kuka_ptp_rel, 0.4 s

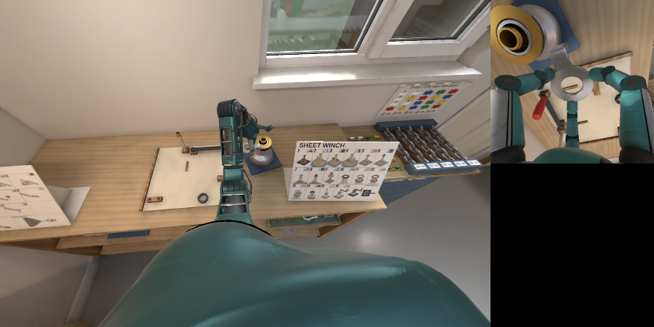R joints 15 39 94 -31 -102 -151, 544 -195 201, -5 -5 -100, -48 88 -2, 56, tips 0 -37 152, 31 18 152, -32 18 152. Torso joints 685. Base. Camera 98 -24 768, 53 -19 -83, -33 -94 0

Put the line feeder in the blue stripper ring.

PTP_REL {A1 7.95, A2 6.87, A3 -13.88, A4 9.93, A5 11.04, A6 -6.18}
GRIP(41.3)
